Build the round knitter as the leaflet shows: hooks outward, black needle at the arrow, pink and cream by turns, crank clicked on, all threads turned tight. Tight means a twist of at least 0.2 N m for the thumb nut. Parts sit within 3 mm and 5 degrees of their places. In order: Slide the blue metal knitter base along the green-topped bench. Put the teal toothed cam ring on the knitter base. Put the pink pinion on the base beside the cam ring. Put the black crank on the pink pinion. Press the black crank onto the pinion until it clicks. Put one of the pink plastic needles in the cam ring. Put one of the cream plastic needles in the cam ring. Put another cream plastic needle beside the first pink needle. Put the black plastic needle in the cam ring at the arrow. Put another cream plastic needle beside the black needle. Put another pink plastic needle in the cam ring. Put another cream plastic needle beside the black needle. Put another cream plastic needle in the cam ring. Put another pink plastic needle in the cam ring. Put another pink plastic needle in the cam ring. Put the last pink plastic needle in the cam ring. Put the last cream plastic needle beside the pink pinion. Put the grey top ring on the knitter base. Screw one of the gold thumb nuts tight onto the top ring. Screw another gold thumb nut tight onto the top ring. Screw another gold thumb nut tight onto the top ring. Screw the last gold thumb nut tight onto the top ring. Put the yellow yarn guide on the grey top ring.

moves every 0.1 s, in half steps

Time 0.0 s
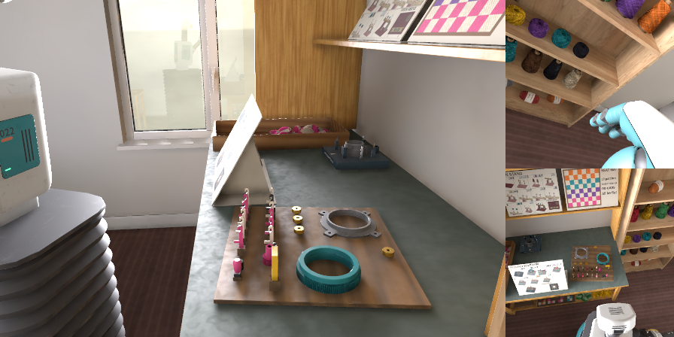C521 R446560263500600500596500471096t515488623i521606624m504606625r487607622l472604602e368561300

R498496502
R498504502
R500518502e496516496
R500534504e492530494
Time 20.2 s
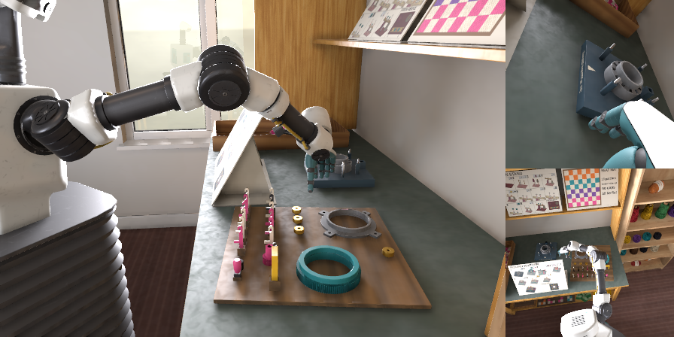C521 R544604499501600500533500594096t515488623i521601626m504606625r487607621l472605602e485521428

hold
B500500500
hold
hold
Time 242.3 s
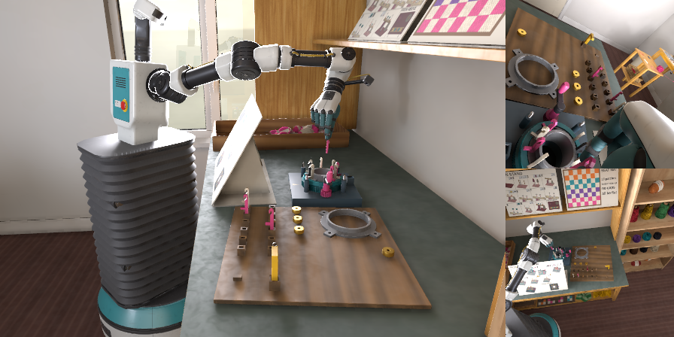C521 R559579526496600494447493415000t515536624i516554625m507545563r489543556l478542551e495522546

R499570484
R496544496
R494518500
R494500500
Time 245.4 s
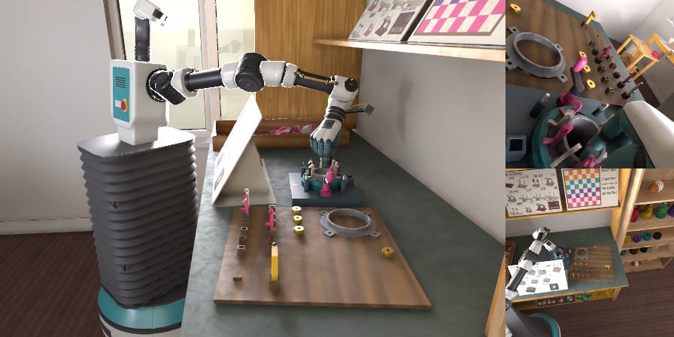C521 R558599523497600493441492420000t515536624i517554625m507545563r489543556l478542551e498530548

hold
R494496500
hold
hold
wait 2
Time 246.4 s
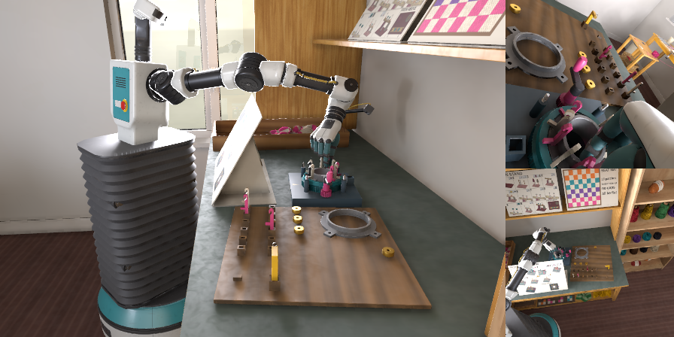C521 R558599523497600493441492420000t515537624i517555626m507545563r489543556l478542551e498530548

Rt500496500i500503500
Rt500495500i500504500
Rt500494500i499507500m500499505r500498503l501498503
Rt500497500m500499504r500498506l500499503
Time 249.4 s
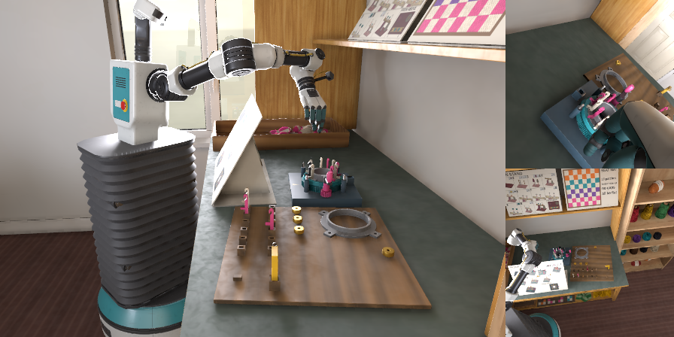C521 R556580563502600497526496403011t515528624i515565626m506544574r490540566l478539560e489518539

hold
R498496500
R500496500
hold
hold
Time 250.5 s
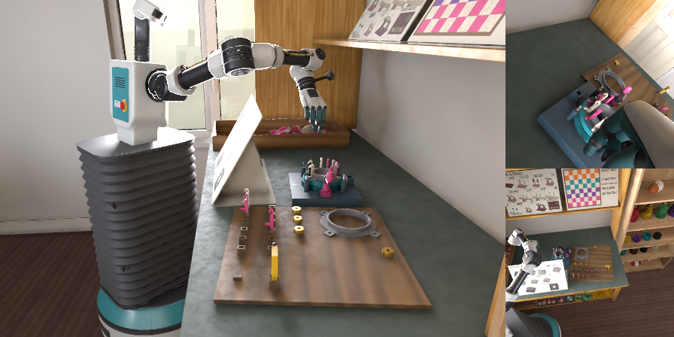C521 R556580560502600496525496403011t515528624i515565626m506544574r490540566l478539560e488518536

B482487491
B479484489
B475482488
B472480486
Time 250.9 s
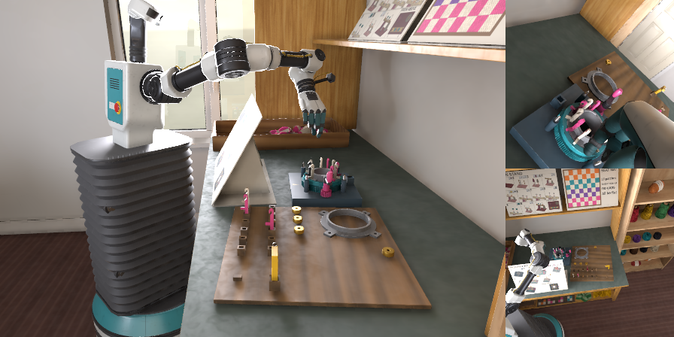C521 R552580545502600496522496403011t515528624i515565626m506544574r490540566l478539560e484518523

R496496498 B469478484
B466476483
B464474482
B462473480
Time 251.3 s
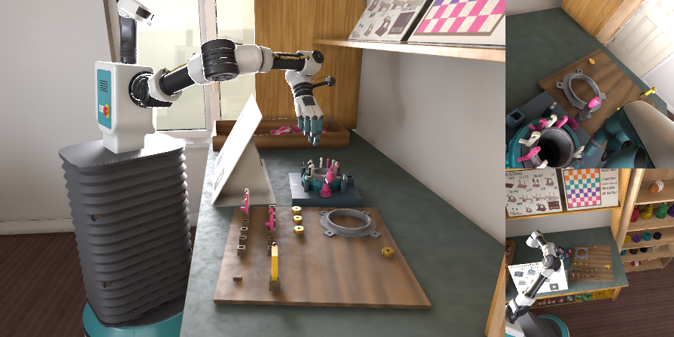C521 R546580520502600496517496402011t515528624i515565626m506544574r490540566l478539560e476518502

B460472479
B458470479
B457469479
B457469478
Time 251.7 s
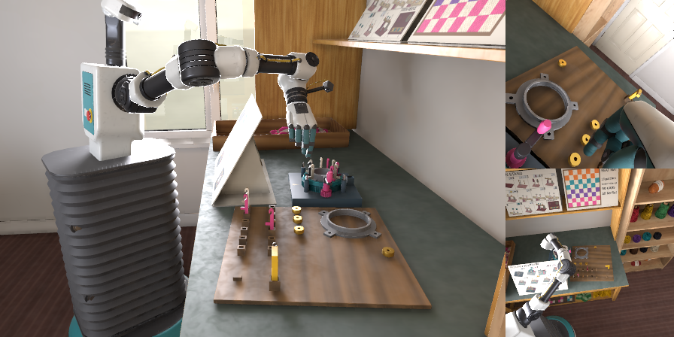C521 R536580491502600496511496401011t515528624i515565626m506544574r490540566l478539560e465518477

B456469478
B457469478
B457470478
B459471479
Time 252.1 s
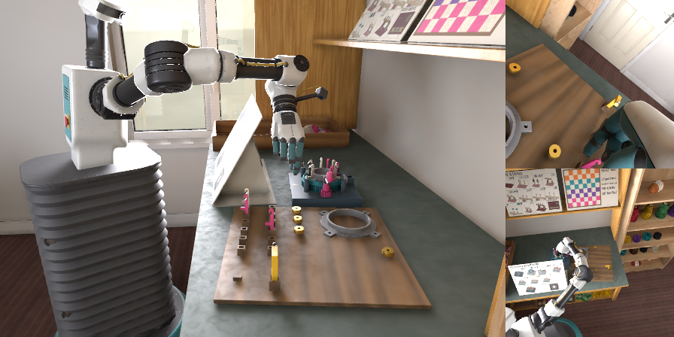C521 R524580460501600496505496400011t515528624i515565626m506544574r490540566l478539560e452518451

B459471479
B461472480
B463474481
B466476483
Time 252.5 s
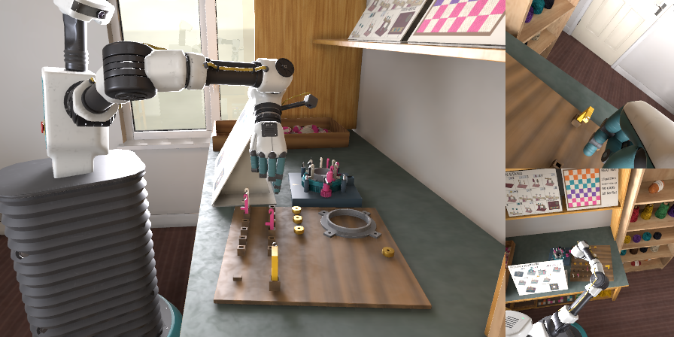C521 R512580436501600496500496400011t515528624i515565626m506544574r490540566l478539560e439518428

B469478484
B472480486
B476482488
B479484489
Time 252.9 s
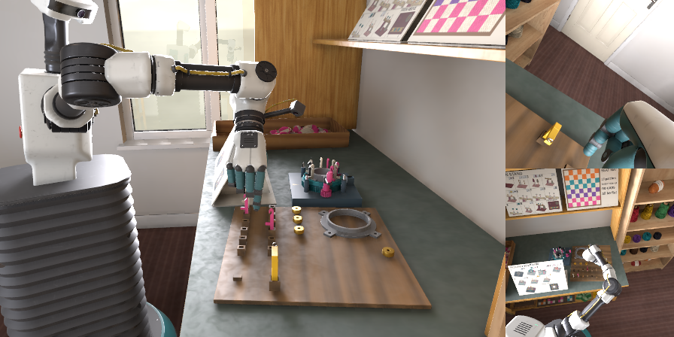C521 R500580414501600496495496400011t515528624i515565626m506544574r490540566l478539560e429518412

B482487491
B486490493
B490493495
B494496497
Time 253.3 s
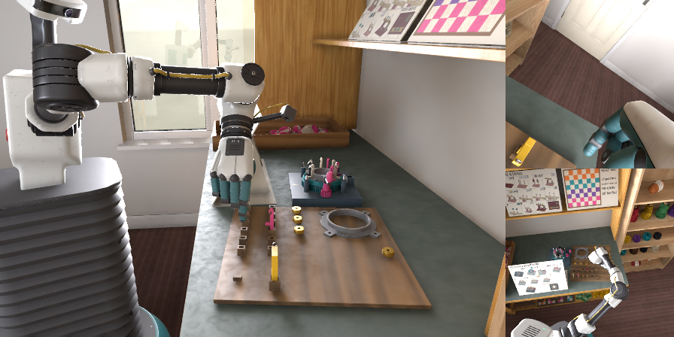C521 R495580404501600496493496400011t515528624i515565626m506544574r490540566l478539560e423518403

hold
hold
hold
hold
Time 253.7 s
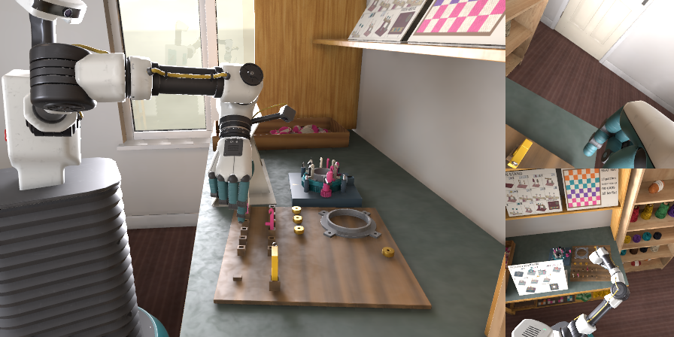C521 R494580403501600496493496400011t515528624i515565626m506544574r490540566l478539560e423518403

hold
hold
hold
hold
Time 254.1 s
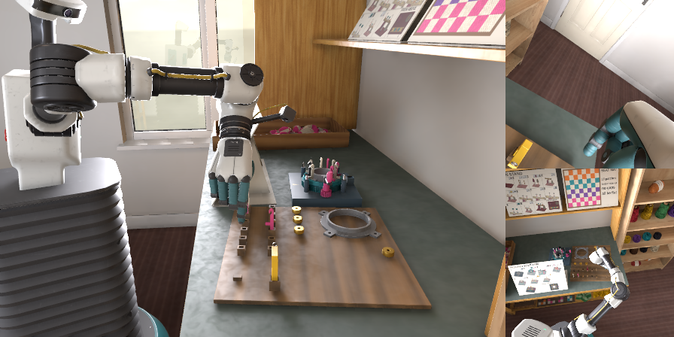C521 R494580403501600496493496400011t515528624i515565626m506544574r490540566l478539560e423518403

R497500529500482500500
R497502560500462500500
R497504588502444499500
R499504598502436499500
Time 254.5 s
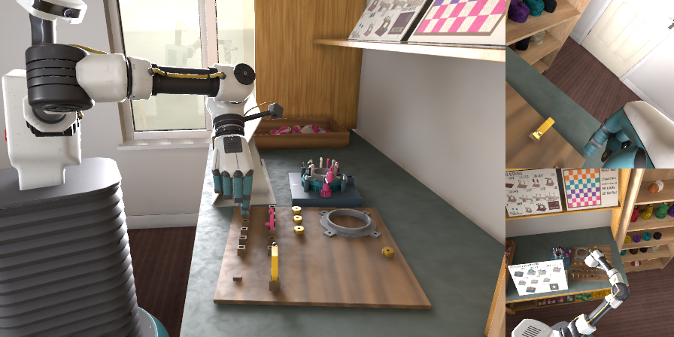C521 R495582415502600497519497402011t515528624i515565626m506544574r490540566l478539560e422518402

R501506601503432501500
R503506602501430502500
R503506602503432501500
R504504604503432501500
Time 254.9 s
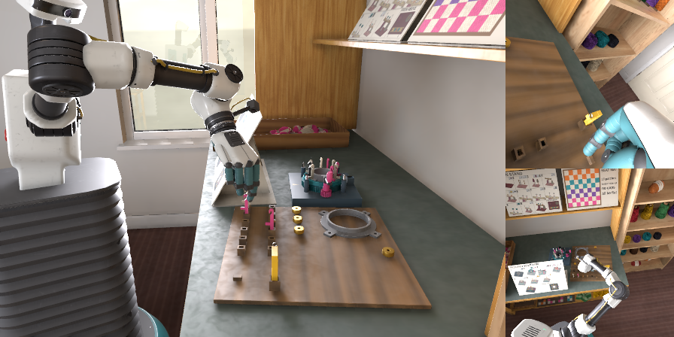C521 R495584434501600498561498421011t515528624i515565626m506544574r490540566l478539560e422511405

R503504607503432501500
R502502605503432501500
R498502605503430501500
R496504601502430499500
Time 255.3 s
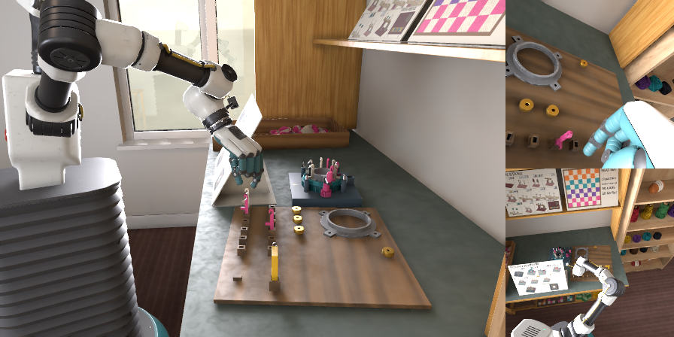C521 R496585452500600499587499451011t515528624i515565626m506544574r490540566l478539560e423501414

R492516596502432499500
R491532588503438501500
R494560559503458501500
R497582529
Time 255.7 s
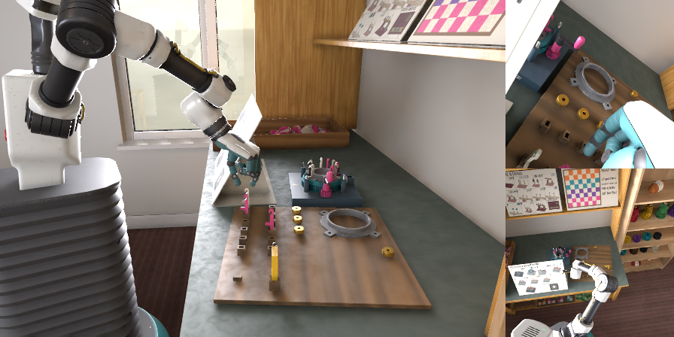C521 R495593468500600499599500490011t515528624i515565626m506544574r490540566l478539560e428496423

R497580508502494499500
R497560503
R496530502
R498510501
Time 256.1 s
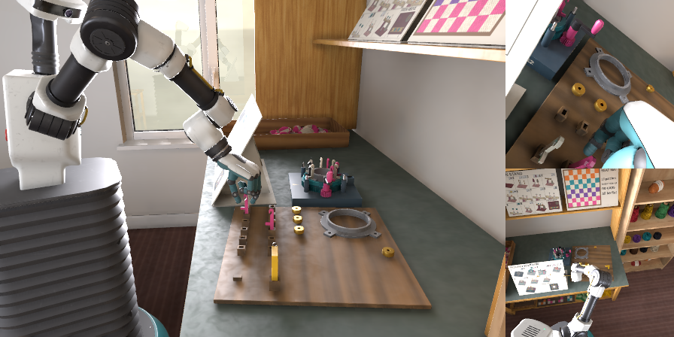C521 R495604469500600500600500491011t515528624i515565626m506544574r490540566l478539560e435497430

R498498501
hold
hold
Rt500505500i501494500
hold
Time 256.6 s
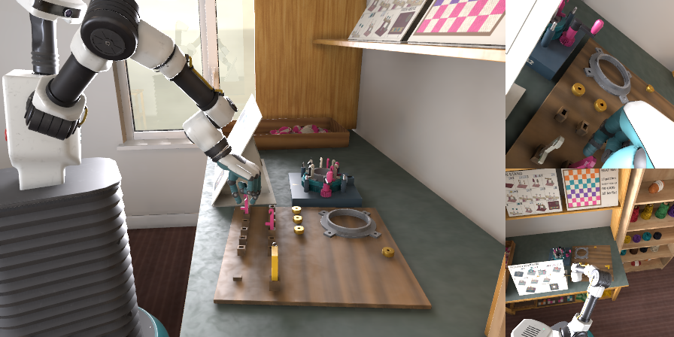C521 R495604469500600500600500491008t515530624i516563626m506543574r490540566l478539560e435497431

Ri501494500
Rt500504500i500494500
Ri500494500
Rt500504500i500494500
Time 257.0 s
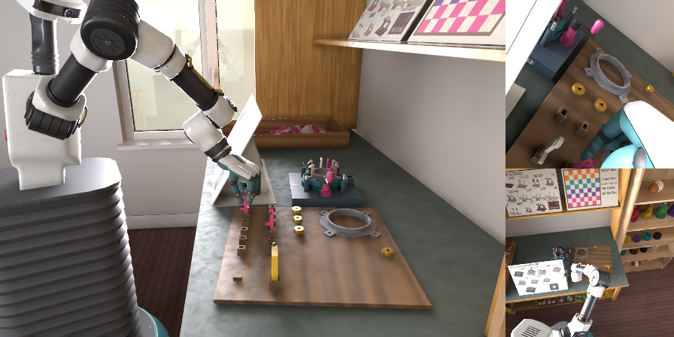C521 R495604469500600500600500491001t515534624i516556626m506543574r490540566l478539560e435497431

Rt500504500i501494499
Rt500502499i501495498
Rt501506498i502491497m500500498r500501498l501500498
Rt501511496i502488495m501500497r500500497
